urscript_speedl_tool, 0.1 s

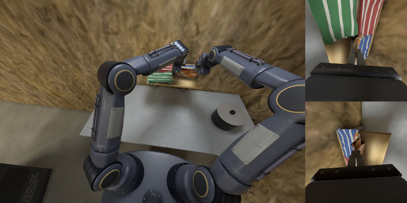R 289 401 576, -4 79 61, -11 61 -79, 4. L 162 399 594, 20 78 58, 11 -61 78, 6. Base. Head 8 52. Camera 790, 0 79 61, 100 0 0

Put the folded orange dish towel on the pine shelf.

speedl(in_tool([0.003, 0.024, 0.005, -0.03, 0.01, 0.00]), a=5) # right
rq_move(255) # right
speedl(in_tool([-0.001, -0.019, 0.009, 0.04, 0.00, -0.01]), a=5) # left
rq_move(243) # left
set_base([0.000, 0.000, 0.00])
set_head([0.00, 0.00])
